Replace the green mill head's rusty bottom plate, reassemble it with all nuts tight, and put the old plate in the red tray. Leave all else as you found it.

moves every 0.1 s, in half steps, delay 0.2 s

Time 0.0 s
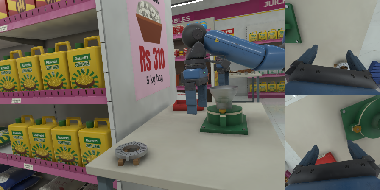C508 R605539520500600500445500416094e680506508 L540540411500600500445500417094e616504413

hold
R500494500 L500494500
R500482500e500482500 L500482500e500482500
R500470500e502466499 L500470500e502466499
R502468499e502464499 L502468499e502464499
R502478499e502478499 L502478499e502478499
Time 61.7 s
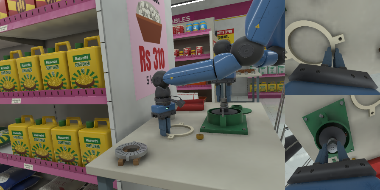C508 R586549474500600500418500557031e661503499 L516576455500600500419500441012e583497418

R500498500500454500500
R500498500500412500500
R500498500500394500500
R500498500500390500500
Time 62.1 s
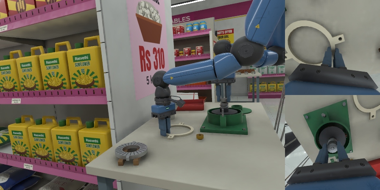C508 R586549474500600500406500535031e661504499 L516576455500600500419500441012e584497418

R500498500500390500500
R500498500500390500500
R500498500500392500500
R500498500500392500500
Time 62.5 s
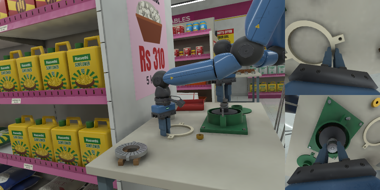C508 R586549474500600500416500445031e661504499 L516576455500600500419500441012e583497418

R500498500500390500500
R500498500500390500500
R500498500500390500500
R500498500500390500500
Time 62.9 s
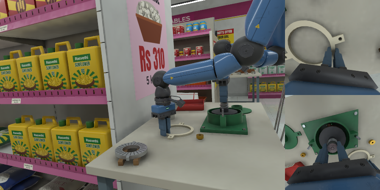C508 R586549474500600500474500403031e661504499 L516576455500600500419500441012e584497418

R500498500500390500500
R500498500500390500500
R500498500500390500500
R500498500500390500500
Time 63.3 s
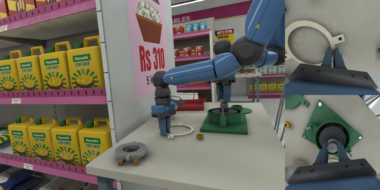C508 R586549474500600500555500416031e661504499 L516576455500600500419500441012e583497418

R500498500500392500500
R500498500500392500500
R500498500500390500500
R500498500500390500500
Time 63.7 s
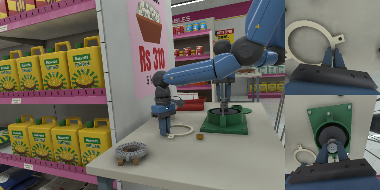C508 R586549474500600500600500495031e661504499 L516576455500600500419500441012e583497418

R500498500500390500500
R500498500500390500500
R500498500500390500500
R500498500500392500500
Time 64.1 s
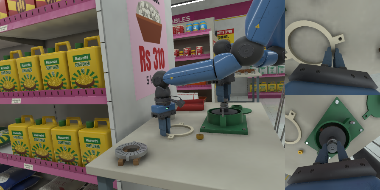C508 R586549474500600500577500563031e661504499 L516576455500600500419500441012e583497418

R500498500500392500500
R500498500500398500500
R500498500500436500500
R500498500500478500500
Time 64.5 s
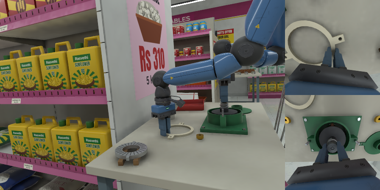C508 R586549474500600500506500600031e661504499 L516576455500600500419500441012e583497418

hold
hold
R500498500500500500512
hold
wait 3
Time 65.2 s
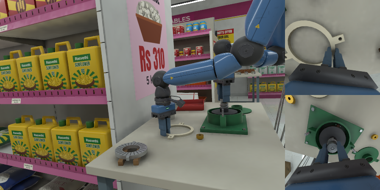C508 R586549474500600500487500599031e661504499 L516576455500600500419500441012e584497418

R500500500
R500500500500508500500
R500500500500546500500
R500500500500588500500
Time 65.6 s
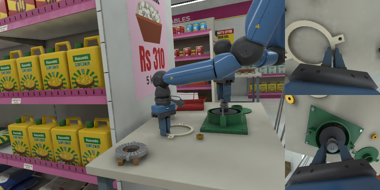C508 R586549474500600500488500599043e661503499 L516576455500600500419500441012e583497418

R500500500500606500500
R500500500500608500500
R500500500500610500500
R500500500500610500500
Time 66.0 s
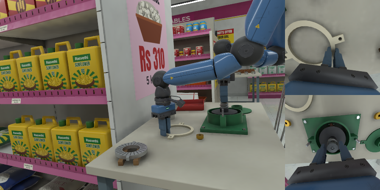C508 R586549474500600500551500586043e661504499 L516576455500600500419500441012e583497418

R500500500500608500500
R500500500500608500500
R500500500500610500500
R500500500500610500500
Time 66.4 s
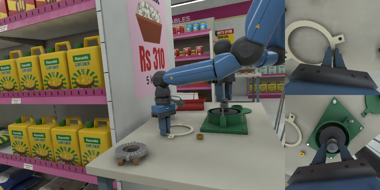C508 R586549474500600500598500520043e661504499 L516576455500600500419500441012e583497418

R498500501500610500500
R498500501500610500500
R500498500500608500500
R500498500500608500500
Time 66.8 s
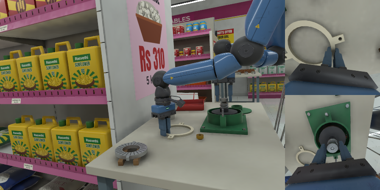C508 R586549474500600500580500440043e661504499 L516576455500600500419500441012e583497418

R500500500500610500500
R500500500500610500500
R500500500500610500500
R500500500500608500500
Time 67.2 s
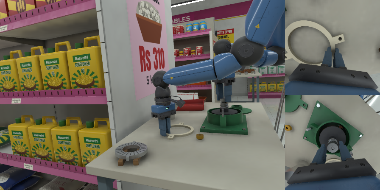C508 R586549474500600500499500400043e661504499 L516576455500600500419500441012e583497418

R500500500500608500500
R500500500500610500500
R500500500500610500500
R500500500501608502500
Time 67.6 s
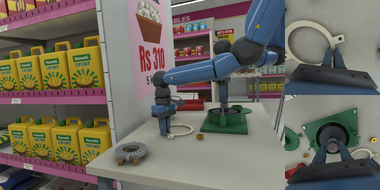C508 R586549474500600500433500426043e661504499 L516576455500600500419500441012e583497418

R500498500501608502500
R500498500498610501500
R500500500498610501500
R500500500500602500500
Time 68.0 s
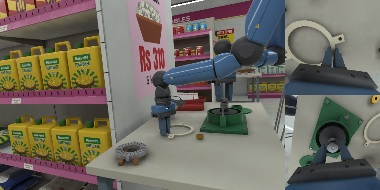C508 R586548474500600500400500501043e661503499 L516576455500600500419500441012e583497418

R499500498500562500500
R497500499500522500500
hold
hold
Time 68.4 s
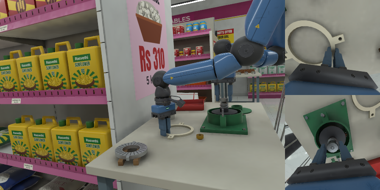C508 R586549474500600500418500557043e661504499 L516576455500600500419500441012e583497418

R500500500500498500477
hold
hold
hold
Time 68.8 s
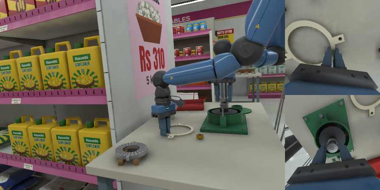C508 R586549474500600500418500557043e661504499 L516576455500600500419500441012e583497418

hold
hold
R500500500500494500500
R500500500500454500500
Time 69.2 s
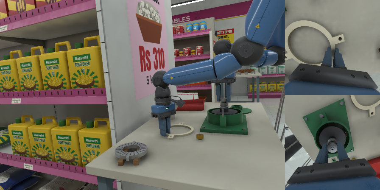C508 R586549474500600500417500556031e661504499 L516576455500600500419500441012e583497418

R500500500500412500500
R500500500500394500500
R500500500500392500500
R500500500500390500500
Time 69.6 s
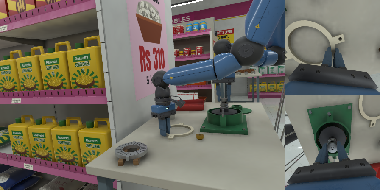C508 R586549474500600500400500505031e661503499 L516576455500600500419500441012e583497418

R500500500500390500500
R500500500500390500500
R500500500500390500500
R500500500500392500500
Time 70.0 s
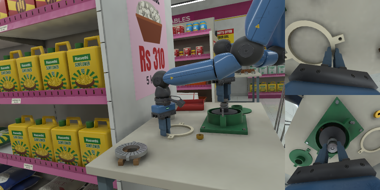C508 R586549474500600500430500429031e661503499 L516576455500600500419500441012e583497418

R500500500500390500500
R500500500500390500500
R500500500500392500500
R500500500500390500500
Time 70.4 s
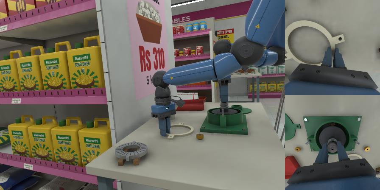C508 R586548474500600500506500400031e661504499 L516576455500600500419500441012e583497418

R500500500500390500500
R500500500500390500500
R500500500500390500500
R500500500500392500500
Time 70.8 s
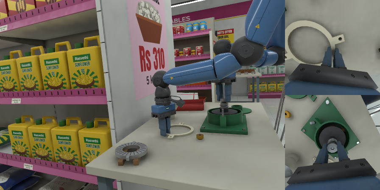C508 R586548474500600500571500429031e661504499 L516576455500600500419500441012e583497418

R500500500500392500500
R500500500500390500500
R500500500500390500500
R500500500500390500500
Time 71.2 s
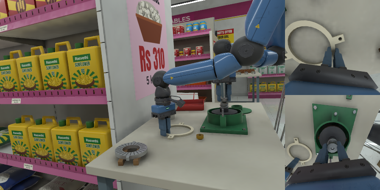C508 R586548474500600500600500505031e661504499 L516576455500600500419500441012e583497418

R500500500500390500500
R500500500500392500500
R500500500500390500500
R500500500500390500500
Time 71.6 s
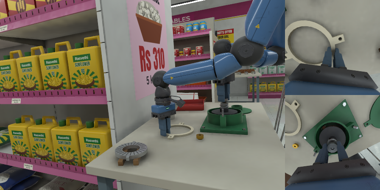C508 R586548474500600500563500578031e661504499 L516576455500600500419500441012e583497418

R500500500500398500500
R500500500500438500500
R500500500500478500500
hold
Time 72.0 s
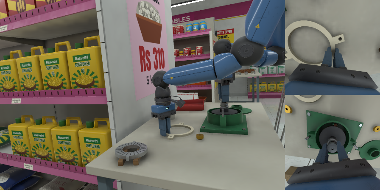C508 R586548474500600500491500600031e661504499 L516576455500600500419500441012e583497418

hold
R500500500500500500512
hold
hold
hold
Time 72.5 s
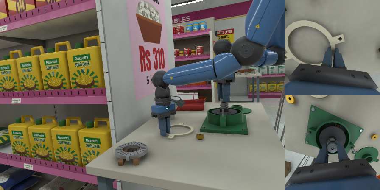C508 R586548474500600500487500599031e661504499 L516576455500600500419500441012e583497418

hold
hold
R500498500500508500500
R500498500500548500500
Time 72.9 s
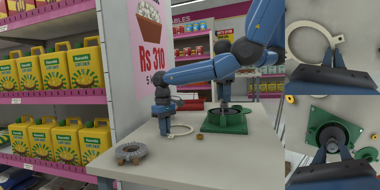C508 R586548474500600500488500599043e661504499 L516576455500600500419500441012e583497418

R500500500500588500500
R498500501500604500500
R498500501500608500500
R500500500500610500500
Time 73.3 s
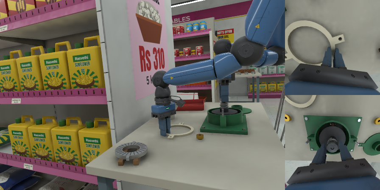C508 R586548474500600500542500591043e661504499 L516576455500600500419500441012e583497418

R500500500500610500500
R500500500500610500500
R500500500500610500500
R500500500500608500500
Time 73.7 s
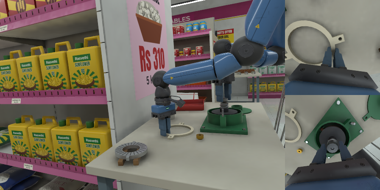C508 R586548474500600500596500530043e661504499 L516576455500600500419500441012e583497418

R500500500500608500500
R500500500500610500500
R500500500500610500500
R500500500500610500500
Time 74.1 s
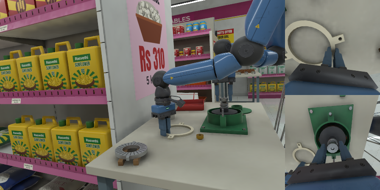C508 R586548475500600500586500449043e661504499 L516576455500600500419500441012e583497418

R500500500500608500500
R500500500500608500500
R500498500500610500500
R500498500500610500500
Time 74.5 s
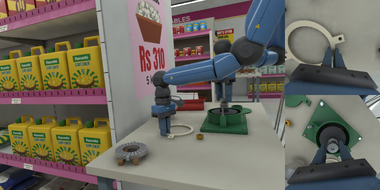C508 R586548475500600500520500402043e661504499 L516576455500600500419500441012e583497418

R499500498500608500500
R499500498500608500500
R500500500500610500500
R498500501500610500500
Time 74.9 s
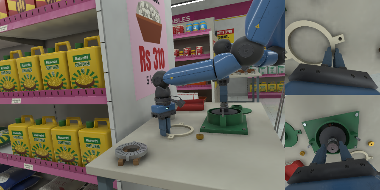C508 R586548474500600500441501419043e661504499 L516576455500600500419500441012e583497418

R500500500500610500500
R500500500501610502500
R500500500501608502500
R500500500498608501500
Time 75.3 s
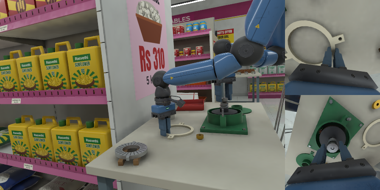C508 R586548474500600501400500490043e661504499 L516576455500600500419500441012e583497418

R500500500498602501500
R500498500500564500500
hold
hold
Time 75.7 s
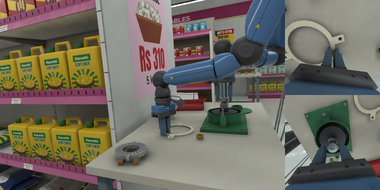C508 R586548474500600500417500556043e661504499 L516576455500600500419500441012e583497418

R500500500500500500500
hold
R500500500500500500477
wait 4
R500500500
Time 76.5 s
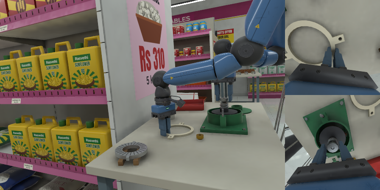C508 R586548474500600500418500557032e661504499 L516576455500600500419500441012e583497418

R500500500500492500500
R500500500500456500500
R500500500500418500500
R500500500500400500500
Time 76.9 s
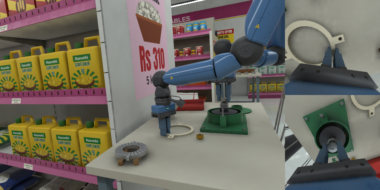C508 R586548474500600500414500551031e661503499 L516576455500600500419500441012e583497418

R500500500500398500500
R500500500500398500500
R500500500500396500500
R500500500500396500500
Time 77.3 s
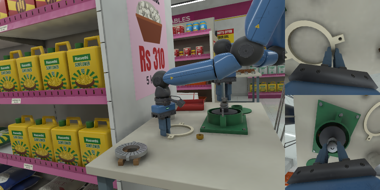C508 R586548474500600500402500479031e661503499 L516576455500600500419500441012e583497418

R500500500502398499500
R500500500502398499500
R500500500500396500500
R500500500500396500500
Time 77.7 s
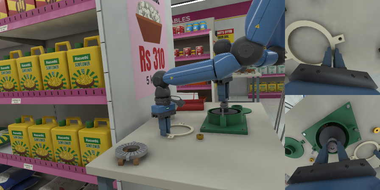C508 R586548474500600500446500416031e661504499 L516576455500600500419500441012e583497418

R500500500502398499500
R500500500500398500500
R500500500500396500500
R500500500500396500500
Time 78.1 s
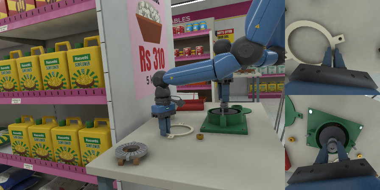C508 R586548474500600500531500405031e661504499 L516576455500600500419500441012e583497418

R500500500500398500500
R500500500500398500500
R500500500500396500500
R500500500500396500500
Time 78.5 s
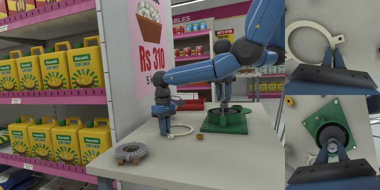C508 R586548474500600500589500455031e660504499 L516576455500600500419500441012e583497418

R500500500500398500500
R500500500500398500500
R500500500500404500500
R500496500500440500500
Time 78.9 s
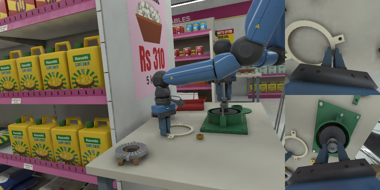C508 R586548474500600500597500522031e660504499 L516576455500600500419500441012e583497418

R500492500
hold
R498498501500500500500
hold
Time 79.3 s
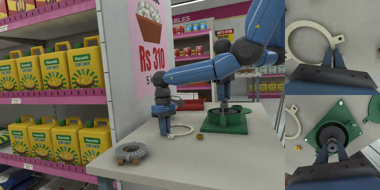C508 R586547474500600500583500556031e660504499 L516576455500600500419500441012e583497418

hold
L500502500500500500540
L500502500500500500540
L500502500500500500540
L500500500500500500534
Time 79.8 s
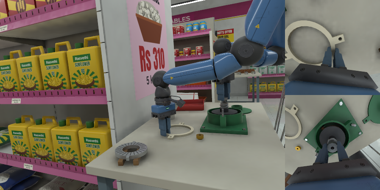C508 R586547474500600500583500556031e660504499 L516576455500600500419500441020e583497418

hold
hold
R500496500 L500496500
R500484500 L501478502
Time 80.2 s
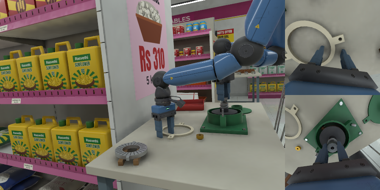C508 R586547474501600500583500556031e660504499 L516576455500600500419500441054e583497418

R499470503501502502500 L505460502
R495462517500512500500 L526446508
R490462533500524500500 L549440513
R487480549500530500500 L568444519
